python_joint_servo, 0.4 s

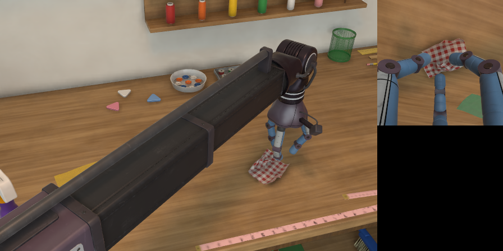R joints 10 218 217 -1 -90 -130, 911 -156 885, 0 -2 -100, -51 86 -2, 32, tips 0 -24 147, 21 12 146, -21 12 146. Torso joints 651. Camera 84 -362 1580, 69 39 -60, 49 -87 0
arm.servo_j([0.173, 0.218, 0.217, -0.023, -1.569, -2.277])
arm.gripper.move(0.032)
arm.move_thumb(0.000, -0.024, 0.147)
arm.move_index(0.021, 0.012, 0.146)
arm.move_middle(-0.021, 0.012, 0.146)
torso.move(0.651)

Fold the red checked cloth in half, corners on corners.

arm.servo_j([0.182, 0.218, 0.217, -0.030, -1.574, -2.589])
